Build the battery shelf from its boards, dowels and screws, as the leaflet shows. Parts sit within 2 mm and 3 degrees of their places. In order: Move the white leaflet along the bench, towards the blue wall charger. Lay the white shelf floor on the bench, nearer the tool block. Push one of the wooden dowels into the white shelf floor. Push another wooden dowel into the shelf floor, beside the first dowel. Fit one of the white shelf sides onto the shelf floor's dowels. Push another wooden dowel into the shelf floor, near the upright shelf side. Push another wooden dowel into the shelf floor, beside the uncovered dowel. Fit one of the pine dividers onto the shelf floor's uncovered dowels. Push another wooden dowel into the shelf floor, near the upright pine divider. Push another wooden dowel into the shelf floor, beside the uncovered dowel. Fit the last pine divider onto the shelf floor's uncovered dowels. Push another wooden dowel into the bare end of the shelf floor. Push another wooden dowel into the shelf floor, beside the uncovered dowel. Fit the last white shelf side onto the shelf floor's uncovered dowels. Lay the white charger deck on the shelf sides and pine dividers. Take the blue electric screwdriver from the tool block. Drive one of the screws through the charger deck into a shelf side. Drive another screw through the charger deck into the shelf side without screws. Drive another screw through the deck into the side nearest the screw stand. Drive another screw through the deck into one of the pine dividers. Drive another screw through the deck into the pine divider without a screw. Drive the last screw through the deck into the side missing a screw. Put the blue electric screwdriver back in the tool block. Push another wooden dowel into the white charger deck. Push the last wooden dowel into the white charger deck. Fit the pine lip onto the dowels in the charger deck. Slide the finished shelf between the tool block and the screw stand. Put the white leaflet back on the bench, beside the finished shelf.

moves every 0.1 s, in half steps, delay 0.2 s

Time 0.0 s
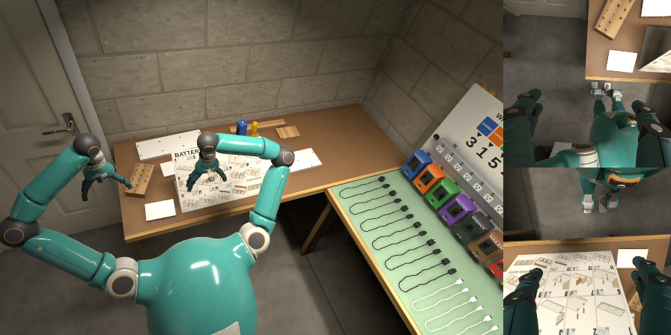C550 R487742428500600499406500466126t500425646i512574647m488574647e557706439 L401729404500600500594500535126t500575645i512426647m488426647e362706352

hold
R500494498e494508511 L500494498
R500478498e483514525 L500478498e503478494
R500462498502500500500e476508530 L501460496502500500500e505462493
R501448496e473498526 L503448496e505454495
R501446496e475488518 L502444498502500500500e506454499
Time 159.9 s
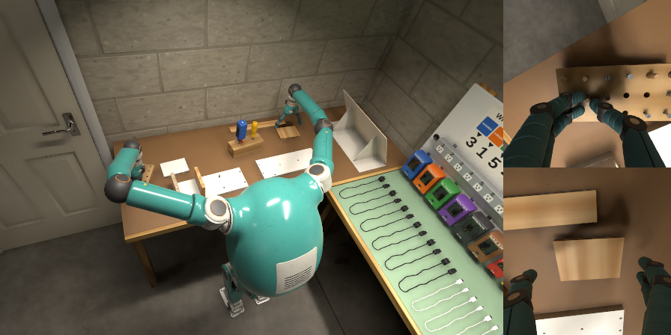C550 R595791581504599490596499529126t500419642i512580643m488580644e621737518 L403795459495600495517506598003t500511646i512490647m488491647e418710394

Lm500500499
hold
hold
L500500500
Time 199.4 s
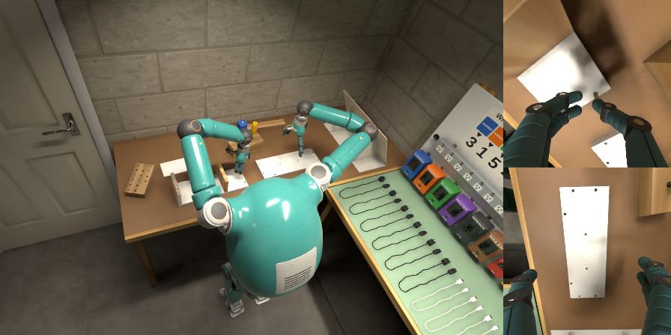C550 R590765517500600500462500592126t500419642i512580643m488580643e659712491 L523794492500600500525500597013t500516645i512485647m488485646e467700458

L498524499t500501501
L498528496
L498530496t500503502
hold
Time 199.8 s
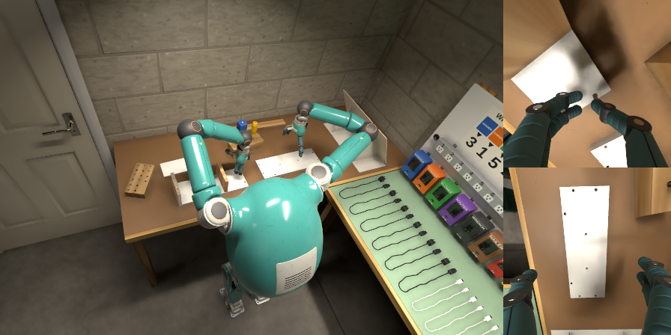C550 R590765517500600500462500592126t500419642i512580643m488580643e659712491 L523796492500600502525498597011t500513644i512485647m488485646e467700458

Lt500505503
Lt500506504
Lt500507504
L497520494t500508505
L497500494t500509505
L495474493
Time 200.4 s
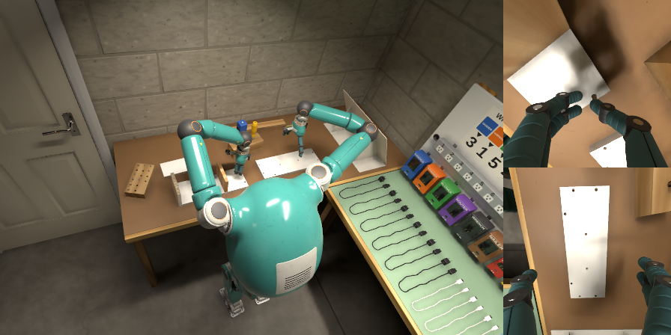C550 R590765517500600500461500592126t500419642i512580643m488580643e659712491 L523796492500600502525498597010t500513644i512485647m488485646e467701458

L485440498497502501500t500507503
L472412500499506502500t500499499
L457406498499508502500t500496498e466456455
L444416498497508501500t500495497
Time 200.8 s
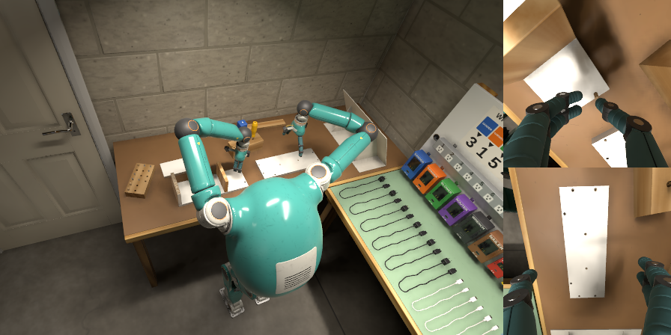C550 R590765517500600500461500592126t500419642i512580643m488580643e659712491 L521787492500600501527499596019t500521648i512485647m488485646e465698456

L424448500497508501500
L403480500499508502500
L393498498498506503500
L393500498498506503500
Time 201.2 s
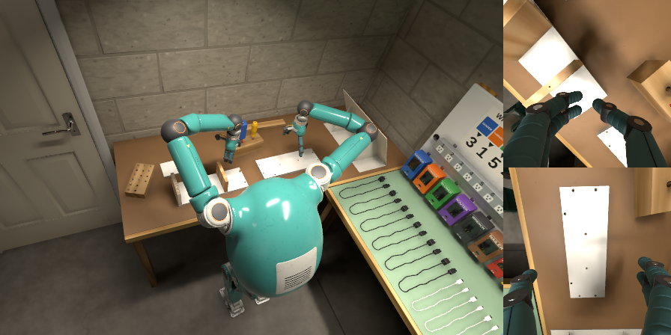C550 R590765517500600500461500592126t500419642i512580643m488580643e659712491 L504773491499600500533500594014t500516645i512485647m488485646e451692443

L394502499499508502500e446512453
L394502499499508502500e453512454
L393500498499508502500e455514453
L393500498499508502500
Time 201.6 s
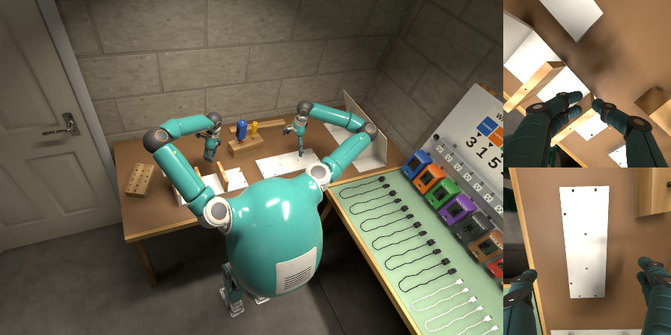C550 R590765517500600500461500592126t500419642i512580643m488580643e659712491 L483773491498600499538502593013t500516645i512485647m488485646e442694436

L393506498499508502500
L394510499498508503500
L394518499498506503500
L397524498501506503500e477520473
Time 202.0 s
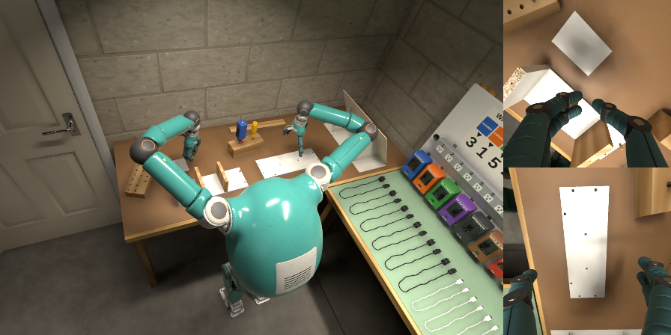C550 R590765517500600500461500592126t500419642i512580643m488580643e659712491 L457774490497600498544503590013t500516645i512485647m488485646e431699424

L394528499501508503500
L396526500499508502500
L397526498499508502500
L397526498501508503500
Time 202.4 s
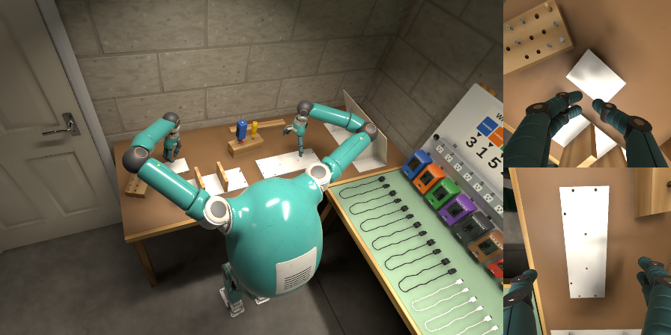C550 R590765517500600500461500592126t500419642i512580643m488580643e659712491 L437778490496600498548504588013t500516645i512485647m488485646e427703420

L397526498501508503500
L397526498501508503500e492522502
L402528499500506504500e496520511
L412528500500506504500
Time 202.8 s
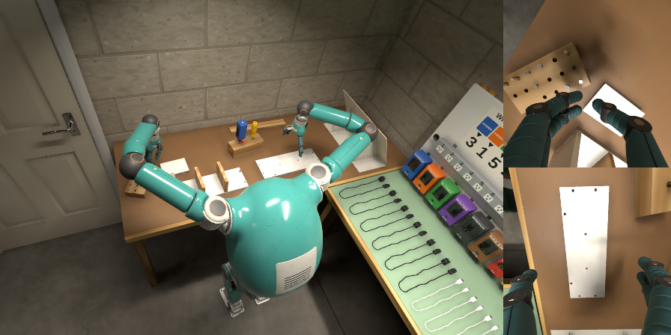C550 R590765517500600500462500592126t500419642i512580643m488580643e659712491 L412785489495600498554505584013t500516645i512485647m488485646e423711418

R500502500 L438530499499506502500
L465522501
L486514501
hold
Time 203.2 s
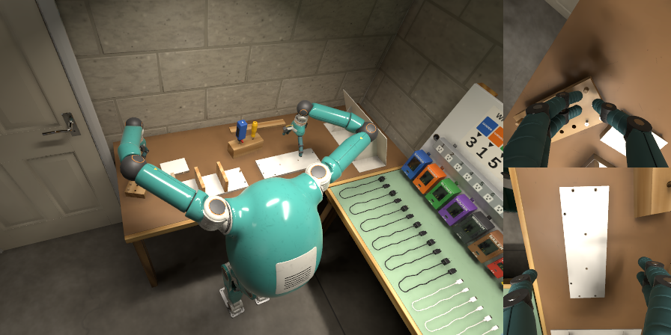C550 R590765517500600500461500592126t500419642i512580643m488580643e659712491 L398791489494600497557506582013t500516645i512485647m488485646e423715421

hold
hold
hold
hold
hold
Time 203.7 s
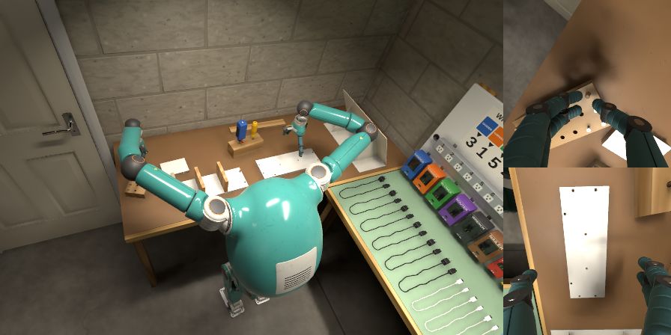C550 R590765517500600500461500592126t500419642i512580643m488580643e659712491 L397791489493600498557506582013t500516645i512485647m488485646e423716421

L500508500
L500516500
L500520500
L500516500
L501510498
hold
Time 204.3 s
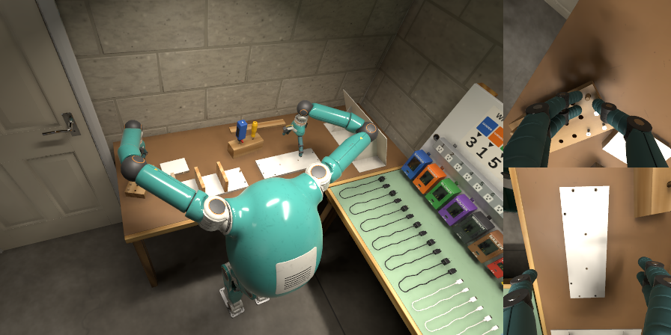C550 R590765517500600500461500592126t500419642i512580643m488580643e659712491 L397794489493600498556506582013t500516645i512485647m488485646e422717421

hold
Lt500496500i500504500m500503500
Li500505500m500504500
Lt500496500i500505500
Lt500496500i500505500m500504500
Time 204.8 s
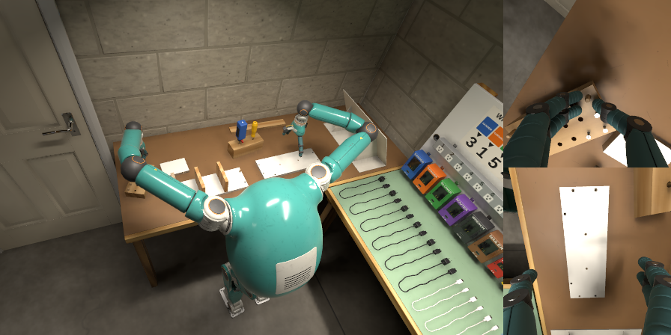C550 R590765517500600500461500592126t500419642i512580643m488580643e659712491 L397795489493600498556506582013t500516645i512486647m488485646e422717421

Lt500496500i500505500m500504500
Lt500496500i500505500m500504500
Lt500501500i500501499m500504500
Li500500499m500504500
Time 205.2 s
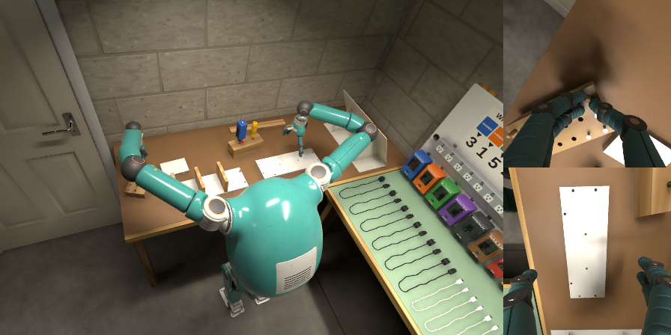C550 R590765517500600500461500592126t500419642i512580643m488580643e659712491 L397795489493600498556506582003t500511645i512491647m488490646e422717421

Lt500498499i500503499m500500499
Lt500496499m500499500
Lm500499500
Li500504499
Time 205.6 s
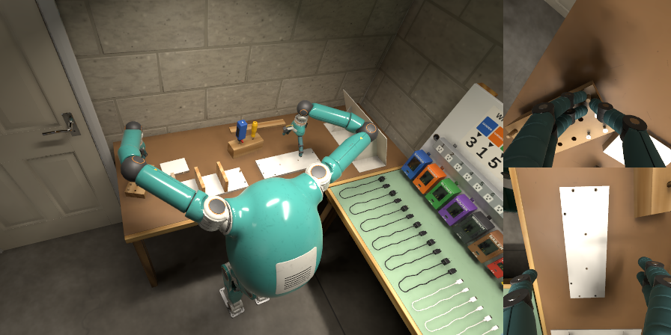C550 R590765517500600500461500592126t500419642i512580643m488580643e659712491 L397795489493600498556506582001t500511645i512492647m488494646e422717421

hold
L500494500
L500486500
L500480500
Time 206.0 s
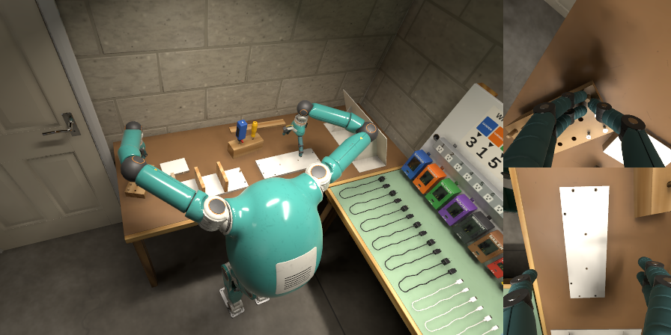C550 R590765517500600500461500592126t500419642i512580643m488580643e659712491 L397795489493600498556506582000t500510645i512492647m488493646e422717421

L500478500
L499472502
L499468502
L500478500
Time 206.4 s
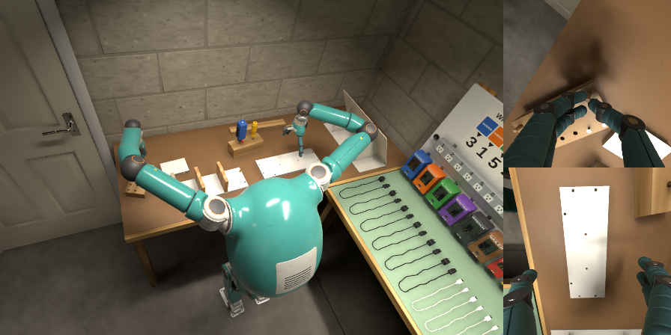C550 R590765517500600500461500592126t500419642i512580643m488580643e659712491 L397790489493600498557506582000t500510646i512492647m488493646e422715420

hold
hold
hold
L517484498
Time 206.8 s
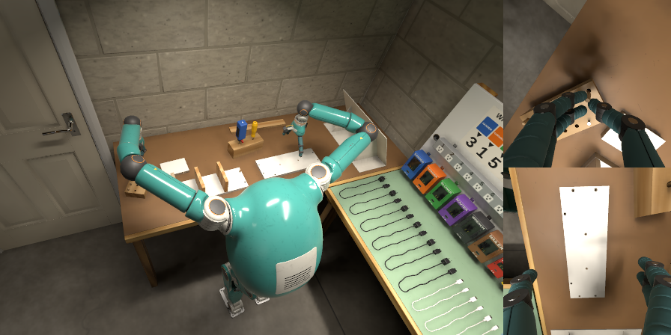C550 R590765517500600500461500592126t500419642i512580643m488580643e659712491 L397787489493600498557506582000t500510646i512492647m488493646e423714420

L540468495
L567460492
L588460491e506462478
L598458490
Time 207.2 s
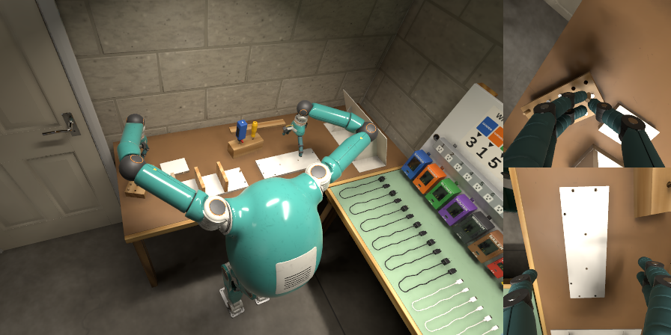C550 R590765517500600500461500592126t500419642i512580643m488580643e659712491 L405781488493600498556506582000t500510646i512492647m488493646e423711417

L600458491
L598462490
L600462491
L603472490
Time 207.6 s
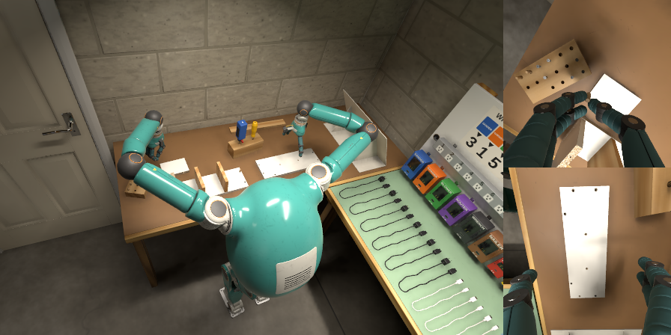C550 R590765517500600500462500592126t500419642i512580643m488580643e659712491 L427772486493600498557506582000t500510646i512492647m488493646e424703414

L605484489e518474513
L607494490e520476521
L610498489e524478530
L607498490e525480533
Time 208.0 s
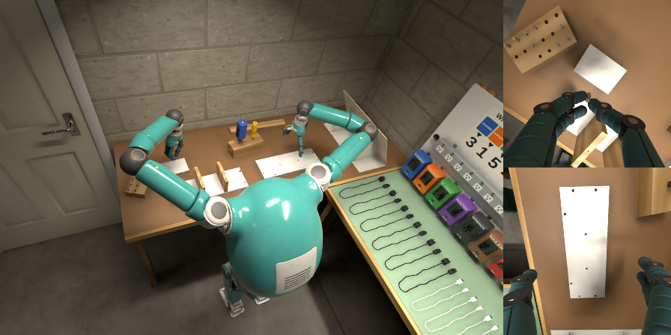C550 R590765517500600500461500592126t500419642i512580643m488580643e659712491 L450768484493600498556506582000t500510646i512492647m488493646e428698416

L605500489e530478536
L607500490
L608502488
L607500490
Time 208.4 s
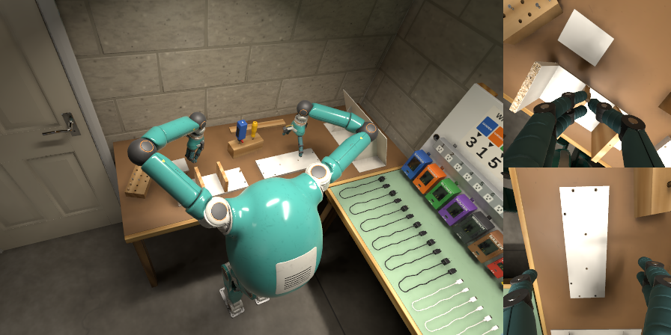C550 R590765517500600500461500592126t500419642i512580643m488580643e659712491 L470768482493600498556506582000t500510646i512492647m488493646e432694422

L607500490
L608500488e559478550
L608502488e566478550
L605506489e569482549
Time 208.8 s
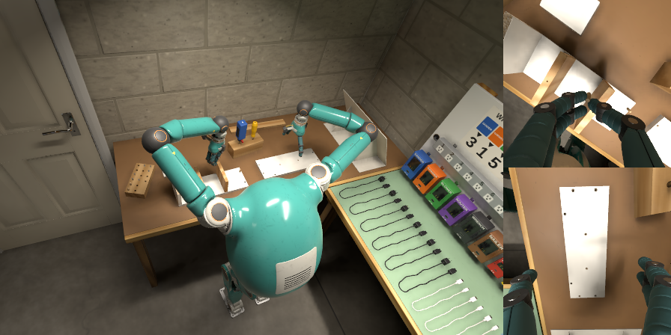C550 R590765517500600500461500592126t500419642i512580643m488580643e659712491 L497768479493600498556506582000t500510646i512492647m488493646e446689435

L603518490e574492552
L587544493e567506552
L571572493e561522554
L560582496
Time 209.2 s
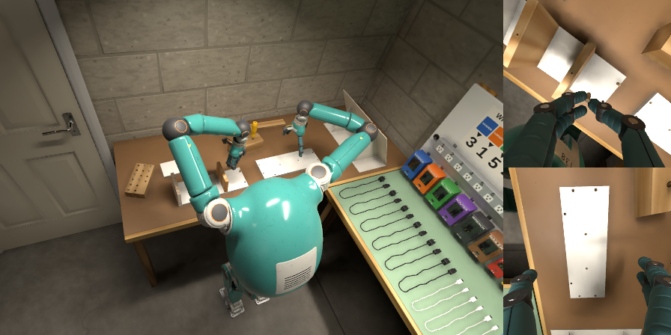C550 R590765517500600500461500592126t500419642i512580643m488580643e659712491 L516771478492600498556506582000t500510646i512492647m488493646e458686444

L554580494
L540558495
L527540497
L513520498
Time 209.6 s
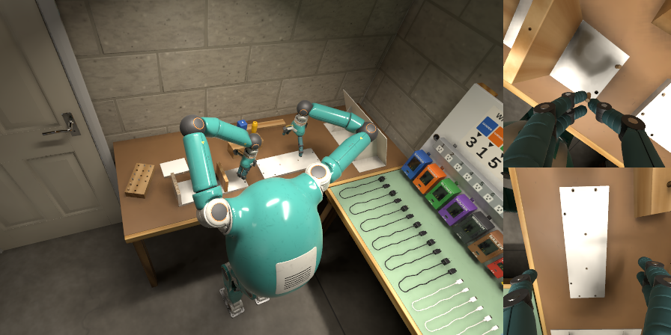C550 R590765517500600500461500592126t500419642i512580643m488580643e659712491 L530789476493600498556506582000t500510646i512492647m488493646e473694457

hold
hold
hold
hold
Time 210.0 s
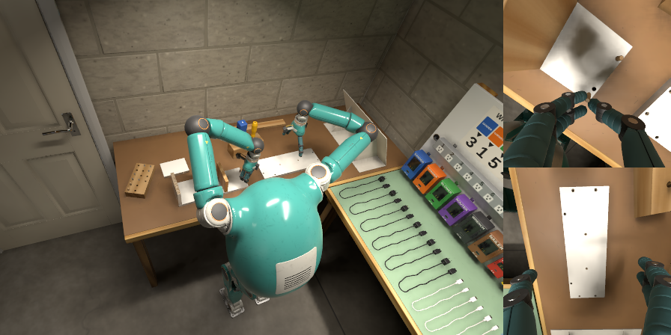C550 R590765517500600500461500592126t500419642i512580643m488580643e659712491 L531791476493600498556506582000t500510646i512492647m488493646e474695458

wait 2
L500508507499500502500
L504514514500500504500
L504518514499500506500
L505516512499500506500
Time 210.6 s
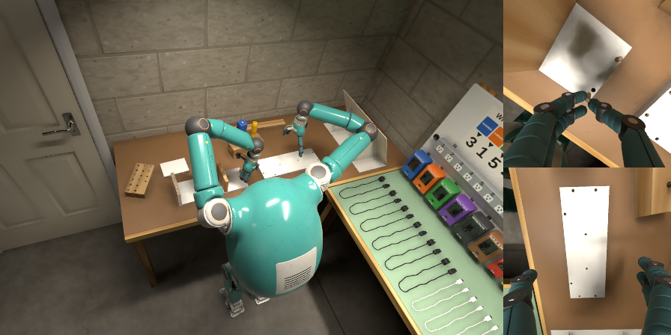C550 R590765517500600500462500592126t500419642i512580643m488580643e659712491 L532793477492600498556507582000t500510646i512492647m488493646e476696459

L503514506
L503512499
L501512498
L500510500
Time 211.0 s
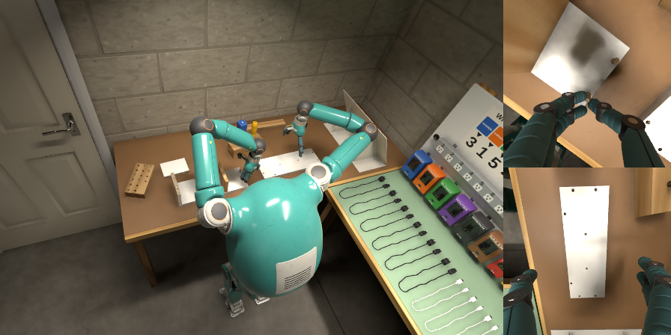C550 R590765517500600500461500592126t500419642i512580643m488580643e659712491 L532796479489599497556509582000t500510646i512492647m488493646e479698461

hold
hold
L500502500
hold
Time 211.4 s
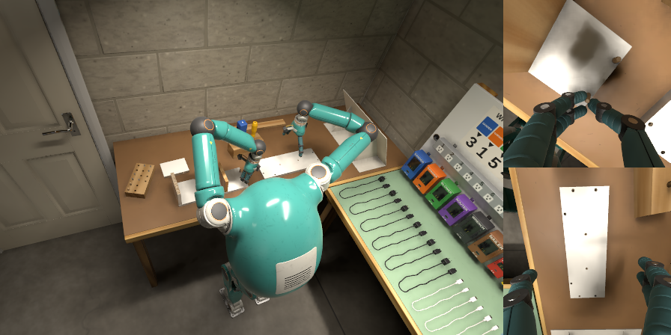C550 R590765517500600500461500592126t500419642i512580643m488580643e659712491 L532797479489599497556509582000t500509645i512492647m488493646e479699461

hold
L500504500
L500508500t500499500i500503499
Li500501500
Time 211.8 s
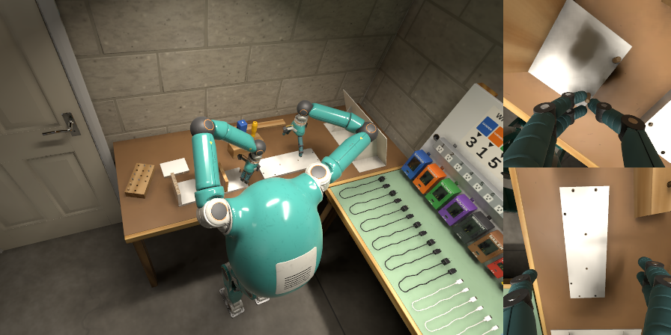C550 R590765517500600500461500592126t500419642i512580643m488580643e659712491 L532797479489599497556509582000t500509645i512492647m488493646e479699461

Lt500501500i500499500m500499500
Lt500502500i500498500m500497500
Lt500504500i500497500m500496500
Lt500505500i500496500m500495500
Lt500505500i500494499m500495500
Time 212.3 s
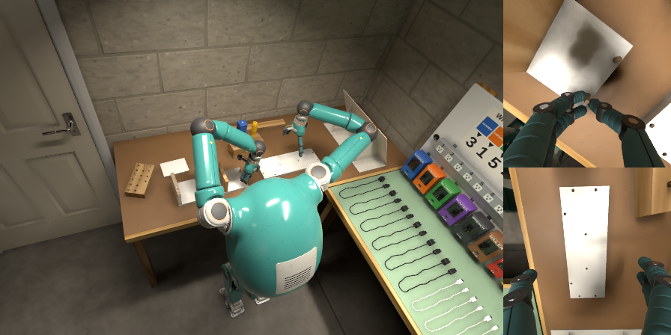C550 R590765517500600500461500592126t500419642i512580643m488580643e659712491 L532798479489599497556509582003t500511646i512490648m488492646e479699462

Lt500503500i500496499m500496500
hold
hold
L500498500
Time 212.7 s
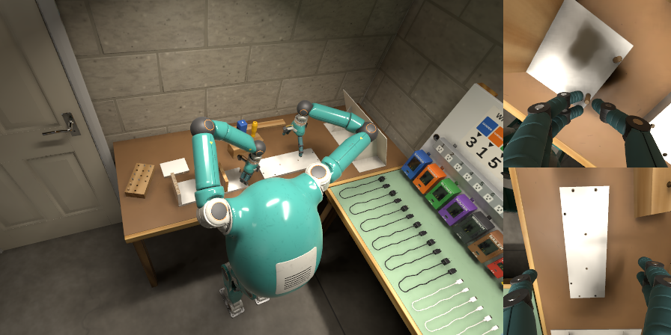C550 R590765517500600500461500592126t500419642i512580643m488580643e659712491 L532798479489599497556509582013t500516646i512485647m488486646e479699462

L500484500
L498468499
L488470493502500492500
L478480485505500484500e446480474
L478496485505500484500
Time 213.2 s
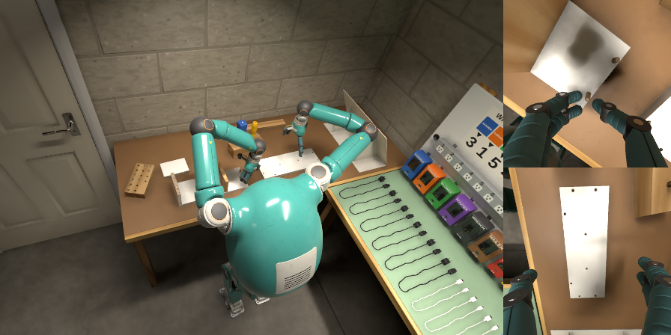C550 R590765517500600500461500592126t500419642i512580643m488580643e659712491 L532794479489599497556508582014t500516646i512485647m488486646e476697459

L486508492503500488500
L493518496
L498518499
L498520499
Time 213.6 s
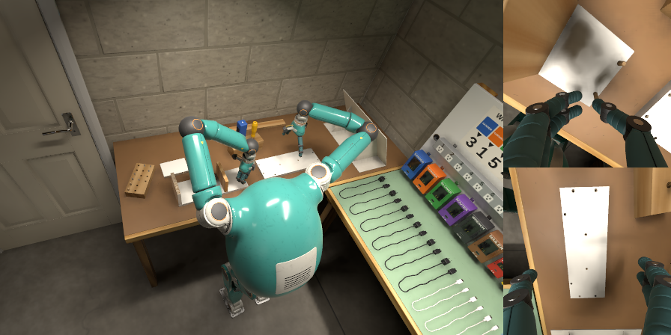C550 R590765517500600500461500592126t500419642i512580643m488580643e659712491 L528794476500600500557500582013t500516646i512485647m488486646e468696456

L498524499
L498528496t500502501
L498530496
L496526495t500504503
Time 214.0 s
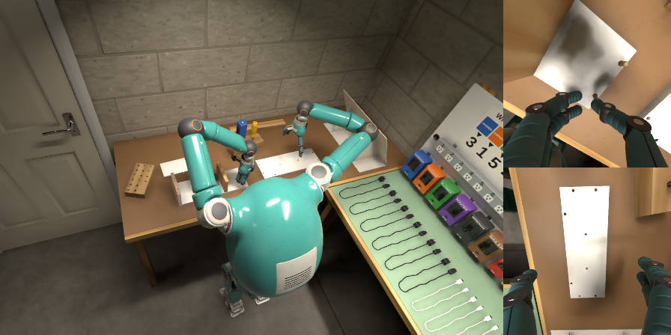C550 R590765517500600500462500592126t500419642i512580643m488580643e659712491 L529796477501600501557498582011t500514644i512485647m488486646e468697457

Lt500506504
hold
Lt500508505
R499496502 L495520493t500509505
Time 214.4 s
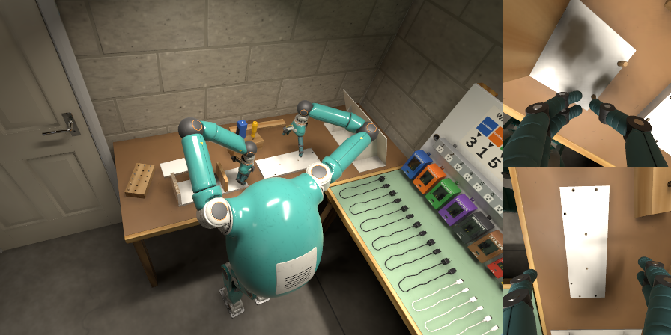C550 R590765517500600500461500592126t500419642i512580643m488580643e659712491 L529796477501600502557497582010t500512643i512485647m488486646e468698457

R499480502 L495500493
R499460502 L492472493t500510505
R500434500 L485436494
R500416500500502500500 L473406491t500499500e464448450
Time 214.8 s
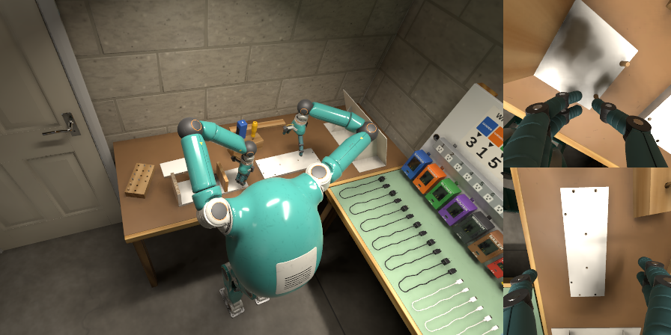C550 R590761517500600500461500592126t500419642i512580643m488580643e659712491 L528794476500600501557499582017t500520647i512485647m488486646e467696456

R498414499 L460400486t500495498
R498422499 L447406483t500494497
R500444500 L426438476
R499464502 L406468471
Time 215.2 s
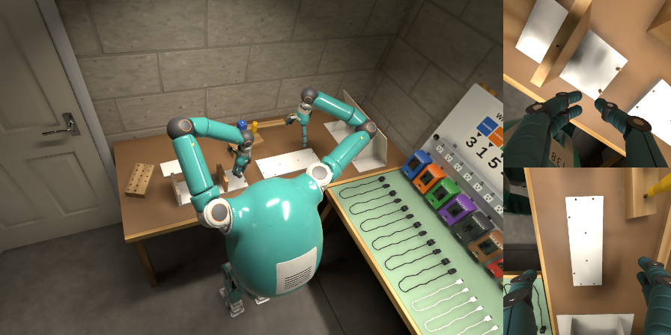C550 R590744517500600500462500593126t500419642i512580643m488580643e656709493 L520774473500600501557499582015t500518647i512485647m488486646e457687444

R499484502 L395486465e418506418
L393490466
R501500498 L394490464
L394490467
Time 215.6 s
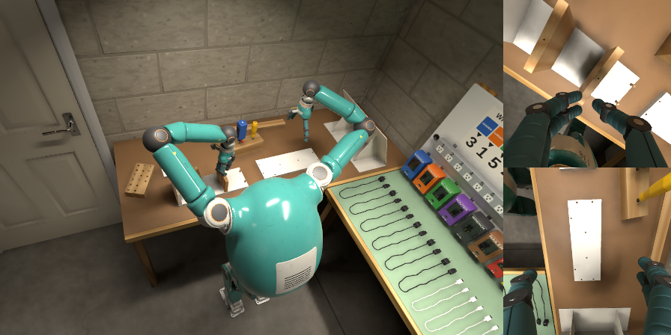C550 R590739517500600500462500592126t500419642i512580643m488580643e655708494 L501769467500600500557499582013t500516645i512485647m488486646e444687431

L394490467e444528401
L394490467e454530400
L397490466e462534402
L405492468
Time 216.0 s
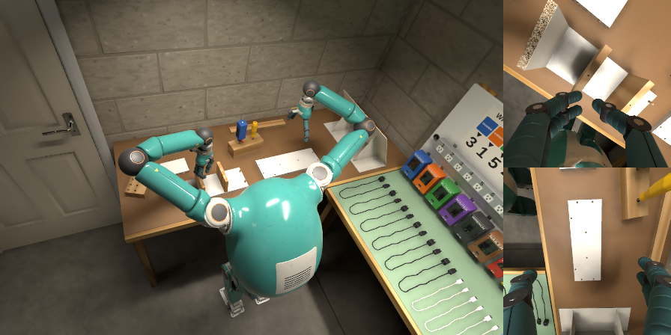C550 R590739517500600500462500592126t500419642i512580643m488580643e655708494 L475766459501600500557499582013t500516645i512485647m488486646e426695404

L428494477
R499502502 L451496485
L476498493
hold
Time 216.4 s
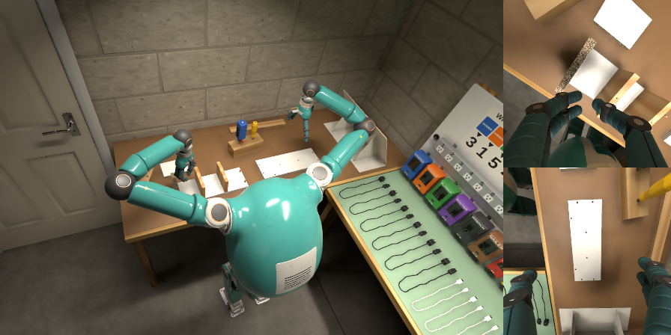C550 R590739517500600500462500592126t500419642i512580643m488580643e655708494 L459765453501600500557500582013t500516645i512485647m488486646e422701389

hold
hold
hold
hold
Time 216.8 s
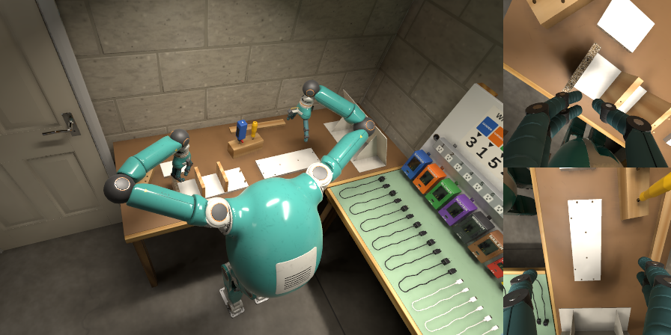C550 R590739517500600500462500592126t500419642i512580643m488580643e655708494 L458765453500600500557500582013t500516645i512485647m488486646e421702388

B501504505
B503511514
B504518523
L493502500 B505524531
B506530537
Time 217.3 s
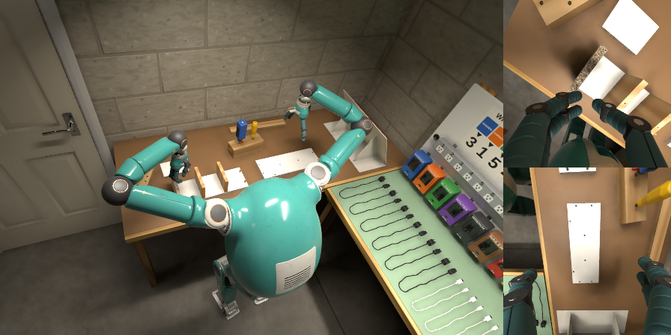C550 R582739517500600500459500591126t500419642i512580643m488580643e647708497 L453765449500600500554500584013t500516645i512485647m488486646e418701383

B507532540
B507533541
B507532541
B506529537
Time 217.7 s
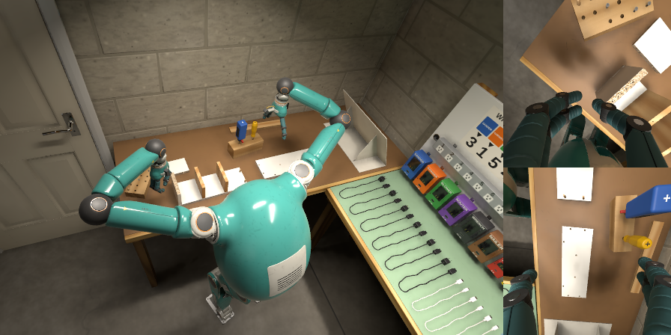C550 R557739516500600500449500586126t500419642i512580643m488580643e629708502 L436765435500600500545500589013t500516645i512485647m488486646e410701369

B505524531
B504518523
B502511514
hold
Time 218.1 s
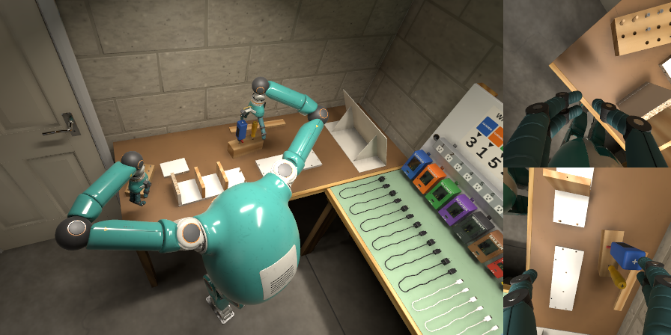C550 R533739513500600500441500581126t500419642i512580643m488580643e604708506 L421765419500600500535500594013t500516645i512485647m488486646e402702349

hold
hold
L500500500
hold
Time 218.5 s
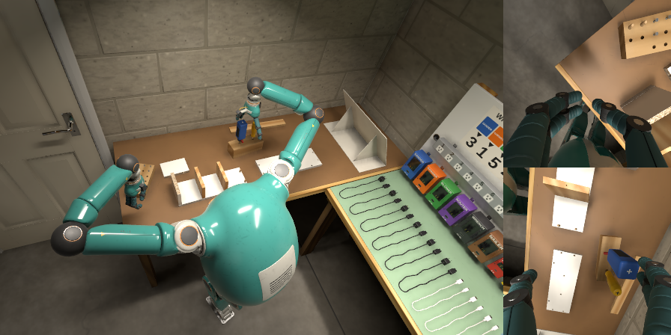C550 R530739512500600500440500580126t500419642i512580643m488580643e599708507 L420764417500600500534500594013t500516645i512485647m488486646e400701345

hold
hold
R477504497500504500500
R450508493500510500500
